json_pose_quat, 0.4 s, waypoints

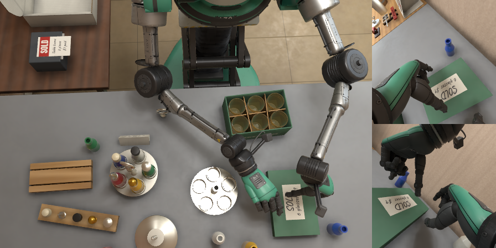R 701 113 90, 51 30 -81, 70 41 59, 36, tips 15 12 125, 15 81 126, 6 43 74, -10 40 66, -22 39 59. L 677 224 87, 15 -27 -95, -5 -96 26, 71, tips 15 13 123, 15 -103 125, 6 -43 74, -10 -40 65, -22 -39 59. Base. Camera 758 -156 1182, -28 2 -96, 4 100 1
{"right": {"position": [0.701, 0.113, 0.090], "rotation": [0.154, 0.473, 0.824, 0.271], "gripper": 0.036, "thumb": [0.015, 0.012, 0.125], "index": [0.015, 0.081, 0.126], "middle": [0.006, 0.043, 0.074], "ring": [-0.010, 0.040, 0.066], "little": [-0.022, 0.039, 0.059]}, "left": {"position": [0.677, 0.224, 0.087], "rotation": [0.134, 0.988, -0.013, 0.079], "gripper": 0.071, "thumb": [0.015, 0.013, 0.123], "index": [0.015, -0.103, 0.125], "middle": [0.006, -0.043, 0.074], "ring": [-0.010, -0.040, 0.065], "little": [-0.022, -0.039, 0.059]}, "base": [0.000, 0.000, 0.000]}

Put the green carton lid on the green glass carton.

{"right": {"middle": [0.006, 0.044, 0.073], "little": [-0.021, 0.039, 0.059]}, "left": {"position": [0.682, 0.225, 0.079], "rotation": [0.128, 0.989, 0.009, 0.077], "index": [0.015, -0.106, 0.124], "ring": [-0.009, -0.040, 0.065], "little": [-0.021, -0.039, 0.059]}}
